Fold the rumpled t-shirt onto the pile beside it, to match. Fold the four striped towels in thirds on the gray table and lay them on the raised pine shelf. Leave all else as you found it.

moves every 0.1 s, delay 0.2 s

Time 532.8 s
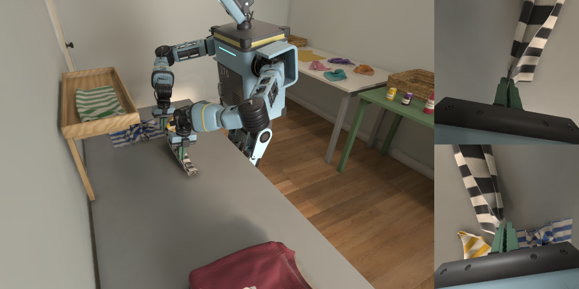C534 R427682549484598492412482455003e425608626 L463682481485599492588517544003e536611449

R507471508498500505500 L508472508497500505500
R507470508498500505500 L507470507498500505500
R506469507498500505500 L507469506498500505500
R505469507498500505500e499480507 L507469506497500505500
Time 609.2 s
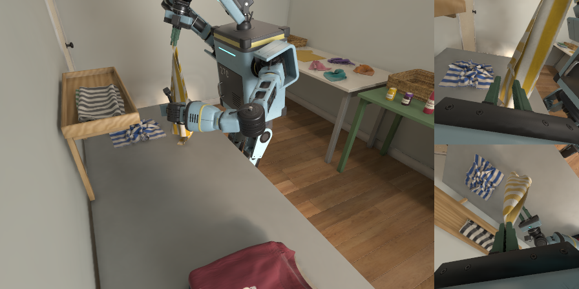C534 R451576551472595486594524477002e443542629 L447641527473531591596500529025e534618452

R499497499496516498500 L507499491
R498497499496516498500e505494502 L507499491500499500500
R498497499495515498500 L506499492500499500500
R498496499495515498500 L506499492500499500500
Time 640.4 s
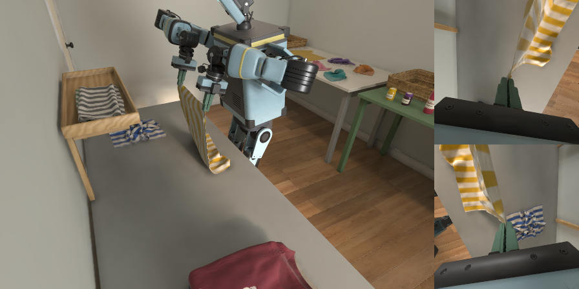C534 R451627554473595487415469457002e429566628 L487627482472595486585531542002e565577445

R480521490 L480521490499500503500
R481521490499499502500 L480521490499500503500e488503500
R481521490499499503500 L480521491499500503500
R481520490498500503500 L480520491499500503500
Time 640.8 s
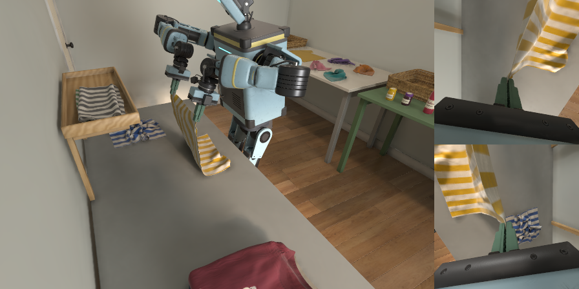C534 R442637549469594484416465458002e427572626 L479636478468593484584536542002e559579445

R481520490 L481520491499500502500
R481520491499500502500e499510495 L481520491499500502500
R481520491499500503500 L481520491499500503500
R482519491498500503500 L482520491499500503500
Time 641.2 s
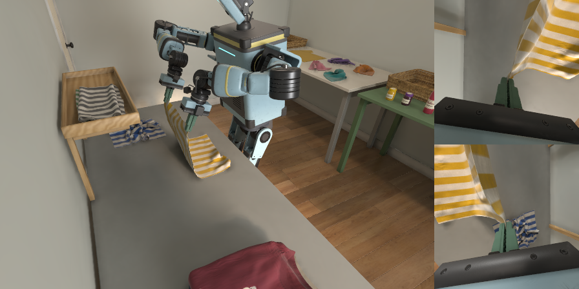C534 R434646545466592483417462458002e426578623 L470645473465592482582539541002e553582445

R483520491 L482520491499500502500
R482519491499500502500 L481519491499500502500
R483518492499500502500 L483517492499500503500
R490511495499500502500 L490511495499500502500
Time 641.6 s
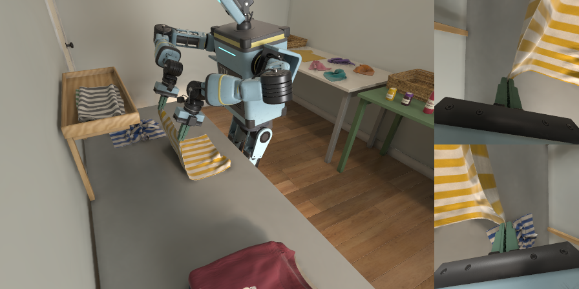C534 R426654541463591482419458459002e426583621 L462654469463591481581542541002e547585445

hold
hold
hold
hold
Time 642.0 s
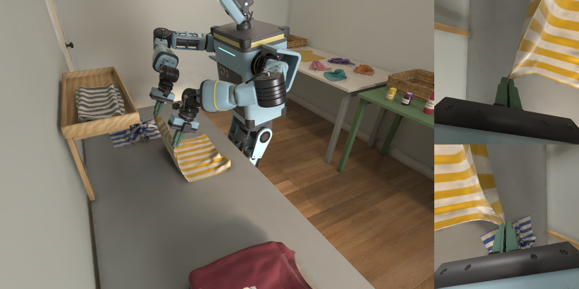C534 R422658539461590481420456460002e426585620 L458658467461590480580544540002e546587446

hold
hold
hold
hold
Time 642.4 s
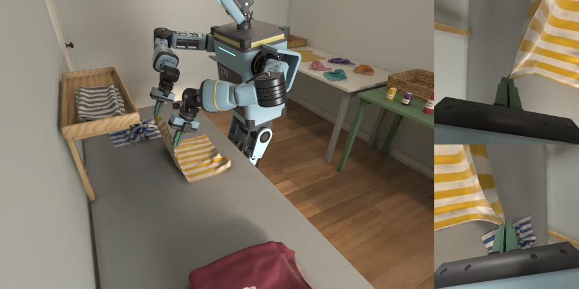C534 R422658539461590481420456459002e426585620 L458658467461590480580544540002e546587446

hold
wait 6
R489512494500500499500 L489512495500500499500
R479524488500500498500 L479524490501500498500e478506505
R477530488501500497500 L477529489502500497500e476508506
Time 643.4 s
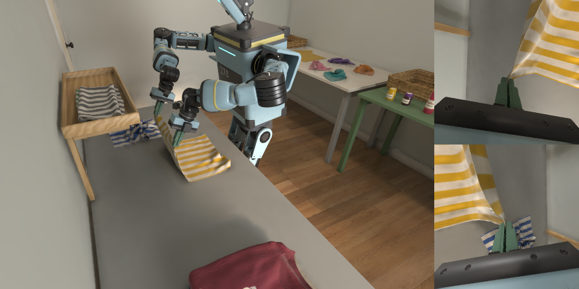C534 R422658539461590481420456460002e426586620 L458658467461590480580544540002e544587446

R480527490501499497500 L480526490501500498500e479509506
R488525493501499498500 L488525494501500498500
R494524497501500498500 L494524497501500498500
R498523499500500499500 L498523499
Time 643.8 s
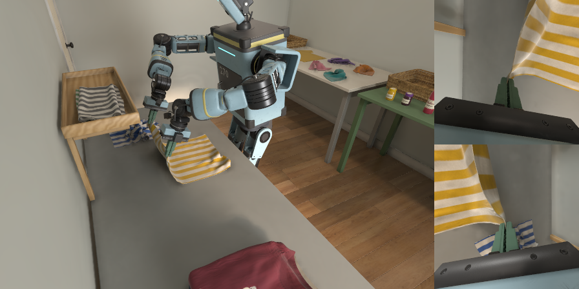C534 R413670534465592482418461458002e426595615 L449670463465592482582540541002e534591448

R502522501499500501500e502510497 L502522501500500501500
R506522503e501509498 L506521503
R509519503499500502500e501509499 L508520504499500502500
R511521505499500501500e500511500 L510521505
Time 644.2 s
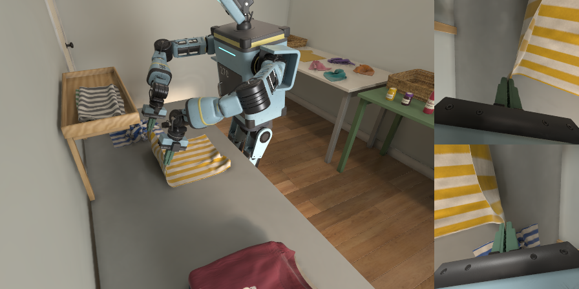C534 R412680534466592482418461458002e427600614 L449680462465592483582539542002e533596449

R511517505499500502500 L511518505499500502500
R513517508499500502500 L514517507499500502500
R517517508 L517516508499500502500
R520515510499500502500 L521515510499500502500
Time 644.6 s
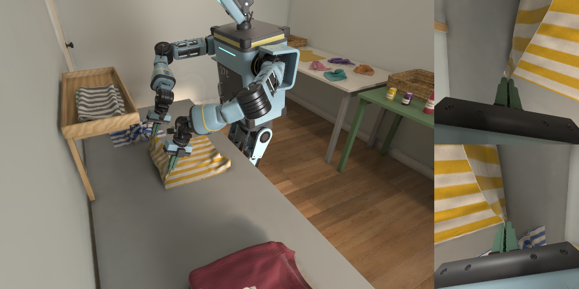C534 R417688536463591481419459459002e427604614 L453688465464591481582541541002e535601448

R523515512499500502500 L523515511499500502500
R523513511498500502500 L523514511499500502500
R521511510499500502500 L521512510499500502500e511507498
R519511509 L518511509e508506499
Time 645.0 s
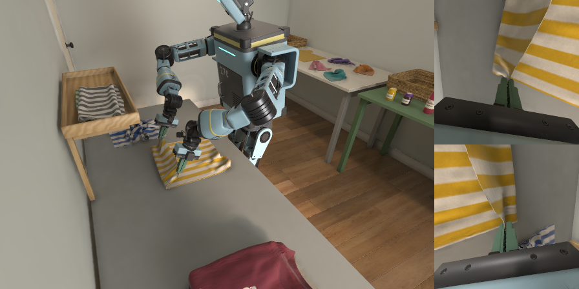C534 R426695541461590480420456460002e427609616 L462695469461590480580544540002e540605447

R516510508 L516510508500500501500e507506499
R515510507 L514510507
R513507506 L513508506
R512506506e501503499 L512506505
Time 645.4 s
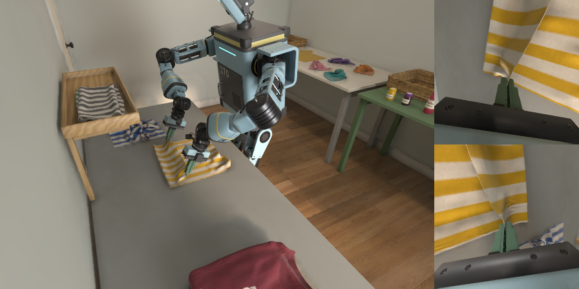C534 R433700545460589479420455460002e428613616 L470700473459589479579546540002e543608447

R510506505e501503499 L511506505
R506503503e501502499 L506503503
hold
hold
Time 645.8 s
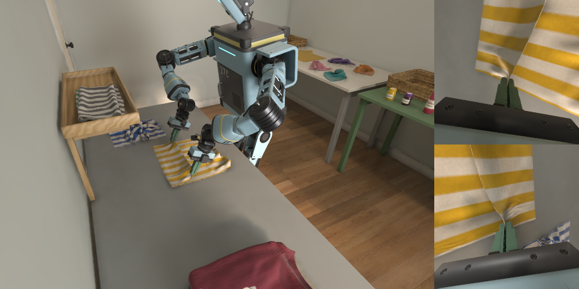C534 R438702547460589479420455460002e428614615 L475702475459589479579546540002e545610446

hold
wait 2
R500500500499500500511 L501501500500500500511
R501500501499500500524 L501501501500500500524
R503500502500500501500 L502501501
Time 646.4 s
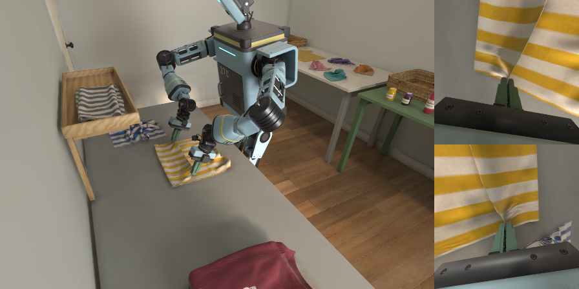C534 R438702547460589479420455460002e428614616 L475702475459589479579546540002e545610446

R504500502501500501512 L503500502501500500510
R506498502501500499500 L506498502501500498500
R508496504501500497504 L508496503501500497504
R510493506501500497500 L510493505501500497500
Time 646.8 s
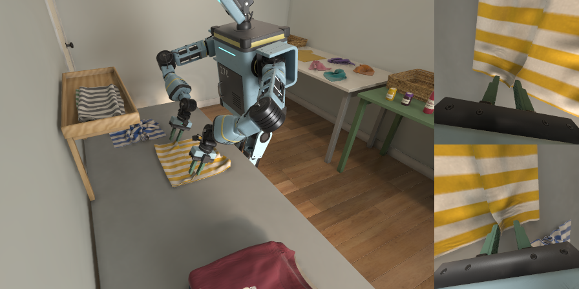C534 R439702548459589480421454460029e428614616 L476702476460589480580545540030e546610446

R512491507502500496503 L514491507502500496500
R517488508503500494500 L518487508503500494500
R521484511505500491504 L522484510504500491506
R526479513506500490500e496484503 L526479512505500490500
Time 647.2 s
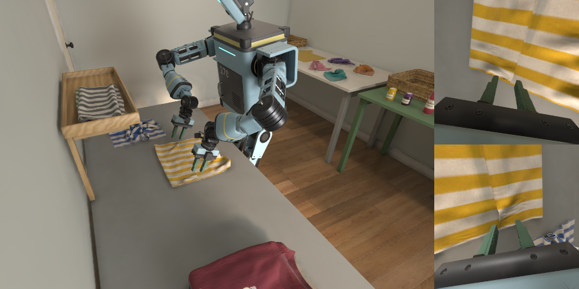C534 R444699550464592482418460459036e427612617 L481699479465592482582539541034e549607445

R527477514505500490500e496483503 L528477514505500490500
R519484509503500494500 L519485509503500493500
R507495504 L507495503
hold
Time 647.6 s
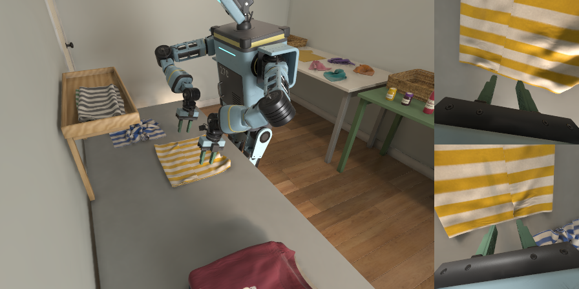C534 R455690556477597488414474456040e426606618 L492690484477597489586525544040e554601444

hold
hold
hold
R510500505501500497500 L509500506501500498500
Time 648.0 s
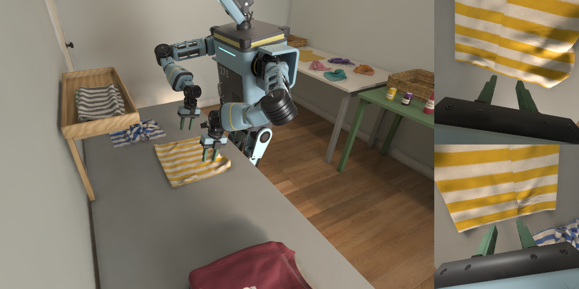C534 R456690556478597489414475456040e426606618 L492690484479597489587524544040e554601444

R520501510503500494500 L519501513502500495500
R525501512503500493500 L524501516503500494500
R526501512503500494500 L524501516503500493500
R526501513504500494500 L523502516503500493500
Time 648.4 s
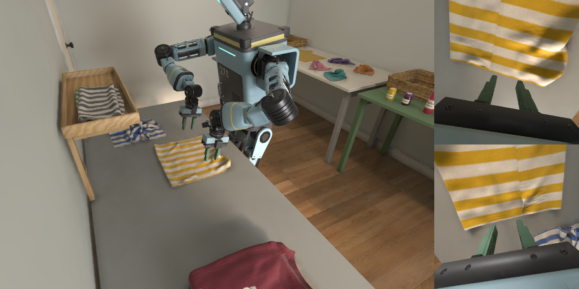C534 R461690559483598491412481456040e426608619 L497690488483598491588519544040e555602444

R525501512504500494500 L523502516503500494500e505506500
R525501512503500493500 L523501515503500494500
R523501511503500494500 L521501514503500494500
R515501507502500496500 L514501509502500496500
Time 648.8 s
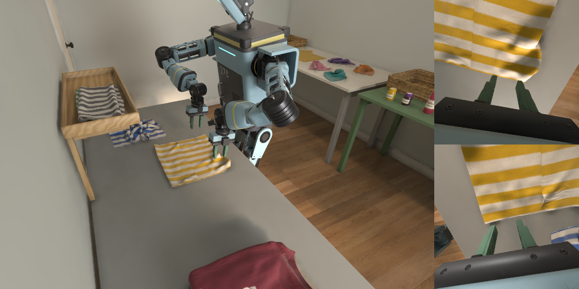C534 R472691564492600496411491455040e427610618 L507691495492600496589509545040e556604444

L505500504
R500500500
hold
hold
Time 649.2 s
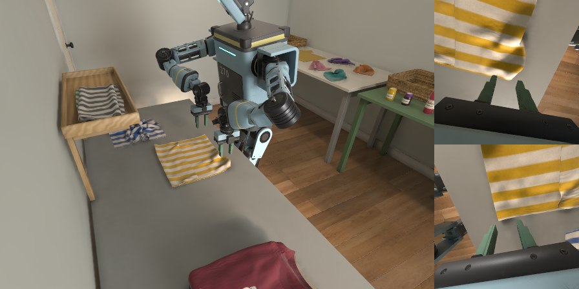C534 R477691566497600498411496455040e427612618 L512691498497600498589504545040e557604444

hold
R505511499501500499500 L506512505501500499503
R510522498501500498500e505514491 L512524509501500498505
R510525498501500498500 L513527510501500497500
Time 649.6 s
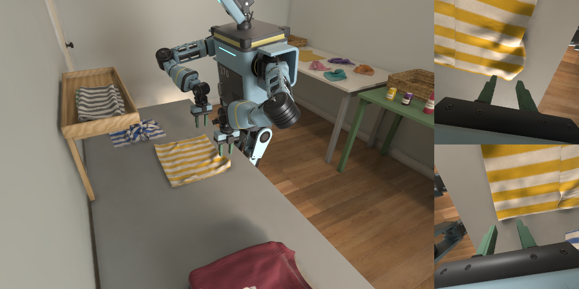C534 R478693566497600499411497455040e428613618 L513693499497600499589503545043e556605444

R506521498501500498500 L509523507501500498500
R504518499 L504519504501500499500
R501516500 L501517502
R500514500 L500515500e501511502
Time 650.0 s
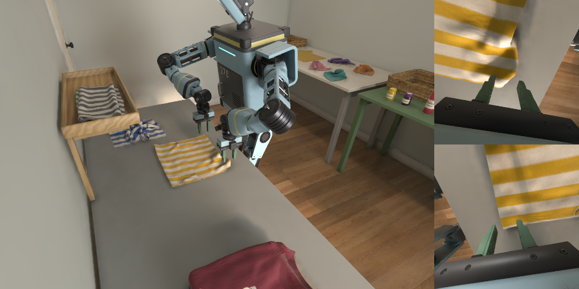C534 R481702566500600500411500455040e430619615 L517703502500600500589500545045e553612445

R500513500 L500513500e504512502
R501511500 L500510500
R500509500 L500508500
R500505500
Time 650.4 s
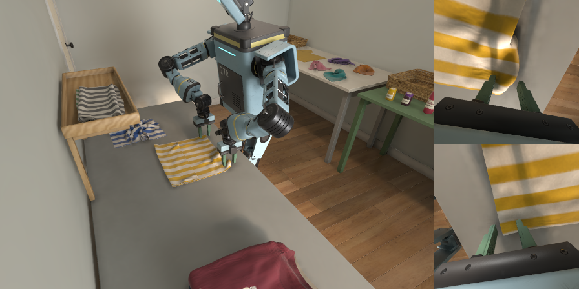C534 R481708566500600500411500455040e431623615 L517709502500600500589500545045e553616446

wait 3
R500502500
R500504500
hold
hold
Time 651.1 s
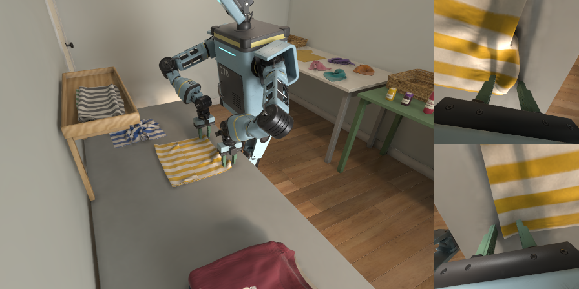C534 R481709566500600500411500455040e432624615 L516709502500600500589500545045e553616446

R499503500500500499495 L500502499501500499493
R499503499500500499489 L499502499501500499487
R499503499 L499502499
R499503500501500499490 L499502499500500500490
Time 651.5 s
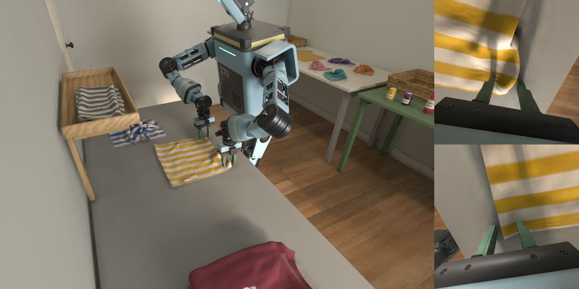C534 R481709566499600500411499455030e431624615 L516709502500600500589500545033e553616446

R498503499500500499490 L498502499500500500490
R499503500500500499497 L499502499500500499495
R498503499 L498502499
R498503499500500499493 L498502499501500500493
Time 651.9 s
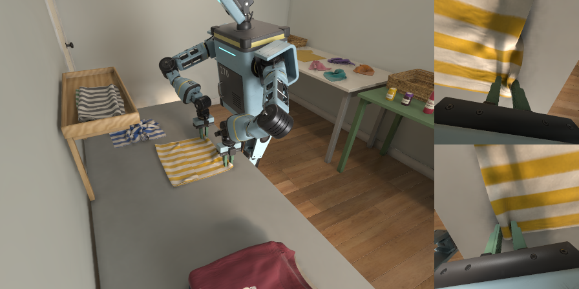C534 R480709565499600500411499455017e431623615 L515709501499600500589501545018e553616446

R497503499 L497502498
R498503499500500500493 L498502498500500499497
R497503499 L497502498
hold
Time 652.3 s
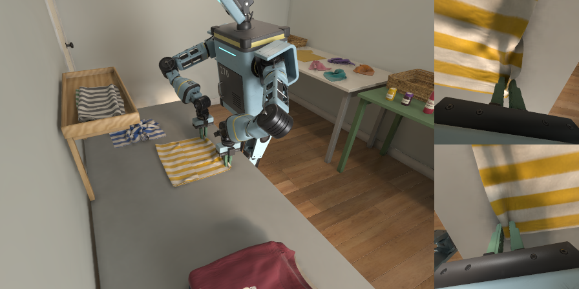C534 R479709565500600500411500455012e431623615 L515709501499600500589500545006e552616446

hold
R499503500500500499494 L499502499500500500495
R498503500
L499502499
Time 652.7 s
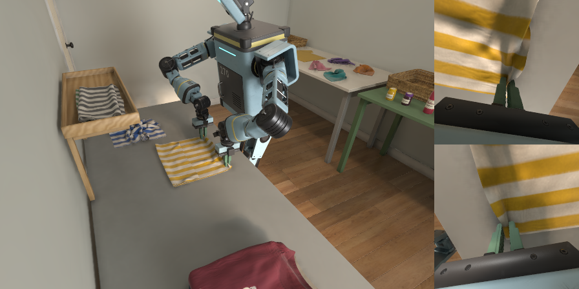C534 R479709565500600500411500455012e431623615 L514709501500600500589500545003e552616447

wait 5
R499502500
L499501499
hold
hold
hold
